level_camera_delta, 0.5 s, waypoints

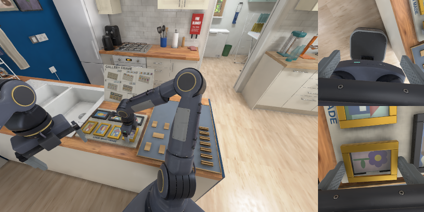R -172 592 410, -7 99 8, 20 -6 98, 94. L -308 364 180, 0 100 0, 64 0 77, 110. Base. Head -50 42. Camera 645, 0 67 74, 100 0 0

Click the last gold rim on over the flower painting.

R497507503494500494488 L500500500500500500500 B500500500 E500500
